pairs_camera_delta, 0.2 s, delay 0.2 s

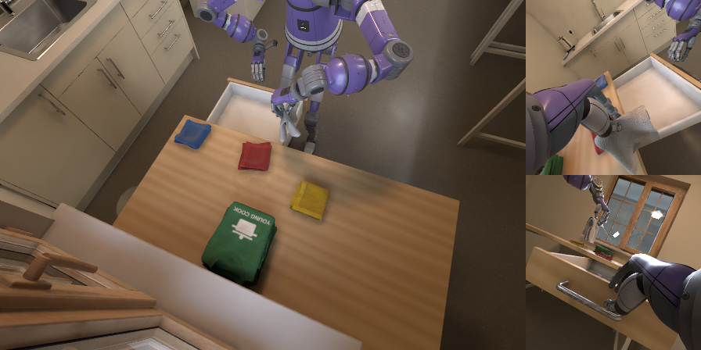R -4 -497 1394, 14 91 38, -27 41 -87, 23, tips 15 28 124, 21 66 125, 4 66 125, -13 66 121. L 78 -242 1016, 8 44 90, 94 26 -21, 3, tips 15 -32 125, 22 -51 126, 3 -49 126, -12 -47 121. Base. Camera 1816, -8 -44 -90

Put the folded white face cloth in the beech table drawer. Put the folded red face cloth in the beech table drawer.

R: position x=-32 y=-4 z=-52 rotation rx=-3.6 ry=-2.9 rz=-1.2 grip=+1 thumb thumb_x=+0 thumb_y=+1 thumb_z=+0 index index_x=+0 index_y=+0 index_z=+0 middle middle_x=+0 middle_y=+0 middle_z=+0 ring ring_x=+0 ring_y=+0 ring_z=+0 | L: position x=+0 y=+0 z=+0 grip=-3 thumb thumb_x=+7 thumb_y=-46 thumb_z=-26 index index_x=-4 index_y=+30 index_z=-17 middle middle_x=+3 middle_y=+16 middle_z=-10 ring ring_x=+0 ring_y=+0 ring_z=+0 | base forward=+0 left=+0 turn_left=+0.0
